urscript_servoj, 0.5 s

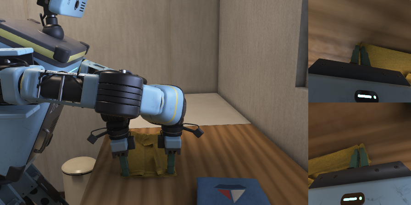R joints 116 31 -109 98 -91 74 67, 489 -148 817, -6 -2 -100, -1 -100 2, 6. L joints 98 -11 -94 92 65 -91 104, 343 -149 816, 11 -1 -99, 1 100 -1, 6. Torso joints 404. Base. Camera 426 -1046 1262, 2 97 -24, 100 -3 -3
servoj([2.0311, 0.5475, -1.8962, 1.7140, -1.5801, 1.2849, 1.1690]) # right
rq_move(242) # right
servoj([1.7180, -0.1968, -1.6491, 1.6062, 1.1420, -1.5863, 1.8094]) # left
rq_move(240) # left
set_torso([0.404])
set_base([0.000, 0.000, 0.0000])

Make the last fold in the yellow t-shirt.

servoj([2.0516, 0.5489, -1.8906, 1.7288, -1.5731, 1.3099, 1.1801]) # right
rq_move(239) # right
servoj([1.7315, -0.1904, -1.6273, 1.6315, 1.1509, -1.6040, 1.8191]) # left
rq_move(244) # left
